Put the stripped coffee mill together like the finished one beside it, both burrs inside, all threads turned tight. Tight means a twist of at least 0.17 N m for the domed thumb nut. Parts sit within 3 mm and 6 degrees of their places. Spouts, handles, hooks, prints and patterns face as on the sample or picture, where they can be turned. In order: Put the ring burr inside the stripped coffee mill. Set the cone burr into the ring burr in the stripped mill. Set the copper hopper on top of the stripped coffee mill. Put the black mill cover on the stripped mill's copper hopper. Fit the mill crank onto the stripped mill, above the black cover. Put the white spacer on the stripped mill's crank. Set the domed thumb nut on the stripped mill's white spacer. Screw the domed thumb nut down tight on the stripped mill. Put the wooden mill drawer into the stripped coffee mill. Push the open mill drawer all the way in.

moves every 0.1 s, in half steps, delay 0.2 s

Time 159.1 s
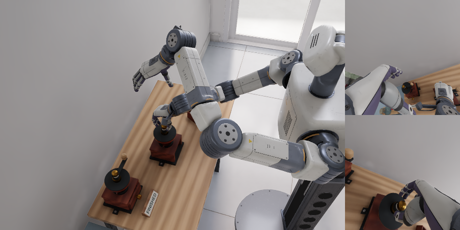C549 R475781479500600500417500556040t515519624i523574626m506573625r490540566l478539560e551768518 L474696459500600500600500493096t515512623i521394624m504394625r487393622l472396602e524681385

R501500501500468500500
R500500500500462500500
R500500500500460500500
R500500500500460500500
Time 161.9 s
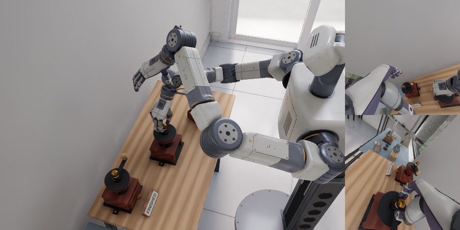C549 R476781480500600499443500418035t515522624i523571625m506571625r490540566l478539560e555759538 L474696459500600500600500493096t515512623i521394624m504394625r487393622l472396602e524681385

Ri500496500m500495500
Rt500504500i500496500m500495500
Rt500504500i500496500m500500499
Rt500499500i500495500
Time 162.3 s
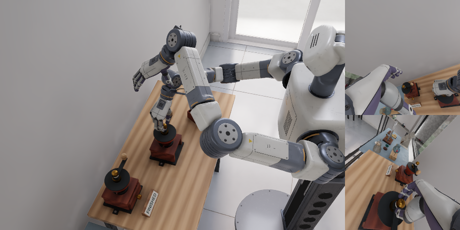C549 R476781480500600499443500418024t515527624i523566625m506566626r490540566l478539560e555759538 L474696459500600500600500493096t515512623i521394624m504394625r487393622l472396602e524681385

Rt500501500i500499500m500498499
Rt501511497i499496498m500492498r500500498l501500499
Rt502520494i499491497m499488497r500500497l501500497
Rt502520494m499489496r500500497
Rt501520494i499491497r500500497l501500497
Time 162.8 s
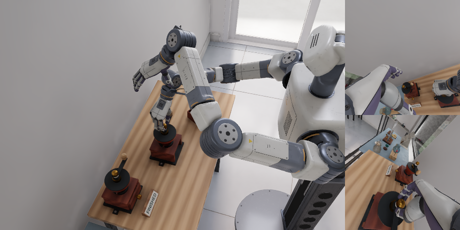C549 R476781480500600499443500418021t515528624i524563625m506565625r490540566l478539559e555759538 L474696459500600500600500493096t515512623i521394624m504394625r487393622l472396602e524681385

Ri498490497m500489496r500500497
Rr500500497l501501498
R501500501500512500500t501521493r500500497l500500498
R501500501500534500500t501522492m500488495l500500498
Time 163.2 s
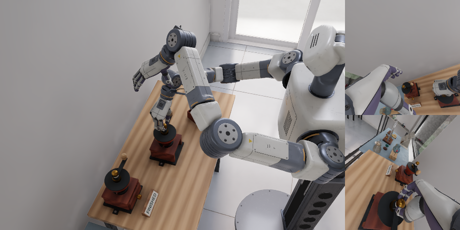C549 R476781480500600499443500418019t515529624i524563625m506563625r490540561l479539555e555759538 L474696459500600500600500493096t515512623i521394624m504394625r487393622l472396602e524681385

R501500501500552500500i498489496r500501497l500500498
R500500500500558500500t503522492l500501498
R500500500501554499500t506524492i498489496m499485494
R499500501501548499500t508526491i498489496m499484493r499501499l500501499
